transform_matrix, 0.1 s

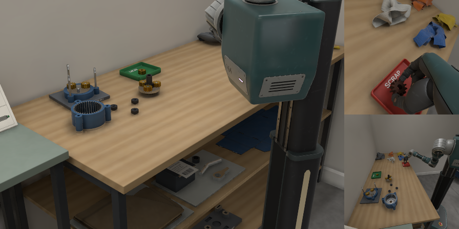R -245 -596 62, 15 -10 -98, -62 -78 -1, 14, tips 15 27 124, 15 68 125, 7 45 63, -10 43 56, -22 42 51. Base. Camera 514 959 731, -23 -86 -45, -97 26 1
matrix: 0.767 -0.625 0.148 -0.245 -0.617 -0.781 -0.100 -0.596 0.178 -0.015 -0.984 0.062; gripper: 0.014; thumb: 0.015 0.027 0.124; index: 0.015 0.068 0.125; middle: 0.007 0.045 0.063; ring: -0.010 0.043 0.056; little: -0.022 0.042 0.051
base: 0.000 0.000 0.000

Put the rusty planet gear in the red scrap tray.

matrix: 0.746 -0.652 0.137 -0.283 -0.644 -0.758 -0.103 -0.595 0.171 -0.012 -0.985 0.057; gripper: 0.000; thumb: 0.016 0.039 0.121; index: 0.017 0.056 0.122; little: -0.021 0.042 0.051
